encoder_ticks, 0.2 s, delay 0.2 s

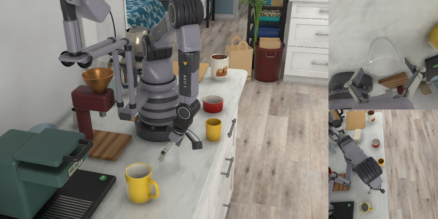R joints 54 54 130 -45 19 6, 116 -241 63, -36 10 -93, -27 -96 0, 92. Camera 451 -1235 776, -29 84 -46, 95 31 -4
2667,2657,3525,1539,2268,2119,92

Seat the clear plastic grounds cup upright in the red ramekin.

2666,2657,3524,1539,2268,2119,51
